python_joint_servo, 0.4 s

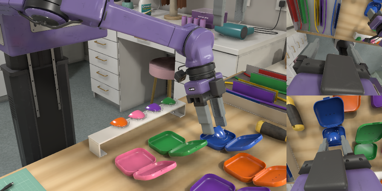R joints 94 -18 59 46 -65 -70 85, 606 126 40, 37 1 -93, 3 -100 0, 44. L joints 152 53 33 101 -27 -101 60, 485 332 255, 0 0 -100, 0 -100 0, 94. Torso joints 695. Camera 976 -450 429, -67 61 -42, 68 74 0
right.servo_j([1.646, -0.310, 1.024, 0.810, -1.137, -1.216, 1.482])
right.gripper.move(0.044)
left.servo_j([2.659, 0.929, 0.574, 1.766, -0.477, -1.762, 1.042])
left.gripper.move(0.094)
torso.move(0.695)

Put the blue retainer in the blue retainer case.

right.servo_j([1.608, -0.325, 0.991, 0.788, -1.157, -1.177, 1.477])
right.gripper.move(0.042)
